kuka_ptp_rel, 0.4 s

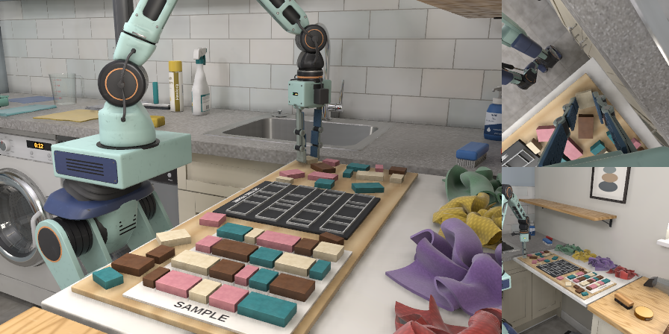R joints -36 23 -1 112 0 45 59, 395 257 39, 1 0 -100, 41 91 1, 35. Torso joints 347. Base. Camera 827 -864 325, -45 85 -26, 88 47 0

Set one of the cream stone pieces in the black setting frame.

PTP_REL {A1 6.25, A2 -3.55, A3 1.06, A4 -0.61, A5 -0.47, A6 4.03, A7 -15.32}
GRIP(29.2)
